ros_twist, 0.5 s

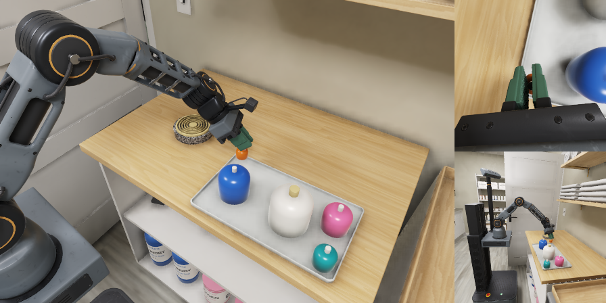R 610 -150 95, 29 -57 -77, -89 -45 0, 10. Camera 80 -529 648, 57 47 -67, 64 -77 0

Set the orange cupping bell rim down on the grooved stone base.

twist: {linear: {x: 0.025, y: 0.199, z: 0.028}, angular: {x: 0.00, y: 0.01, z: 0.68}}
gripper: {position: 0.000}
